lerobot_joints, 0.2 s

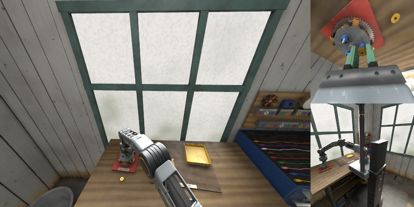R joints -39 60 57 0 63 -115, 530 383 98, 0 0 -100, -44 -90 0, 22. Torso joints 574. Base. Camera 32 170 771, 89 3 -46, 4 -100 0
{"j1.pos": -39.2, "j2.pos": 59.5, "j3.pos": 57.3, "j4.pos": 0.0, "j5.pos": 62.8, "j6.pos": -115.0, "grip.pos": 24, "t1.pos": 573.7, "forward.pos": 0.0, "left.pos": 0.0, "turn_left.pos": 0.0}

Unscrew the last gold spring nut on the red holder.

{"j1.pos": -39.1, "j2.pos": 59.4, "j3.pos": 57.2, "j4.pos": 0.1, "j5.pos": 63.1, "j6.pos": -144.1, "grip.pos": 0, "t1.pos": 573.9, "forward.pos": 0.0, "left.pos": 0.0, "turn_left.pos": 0.0}
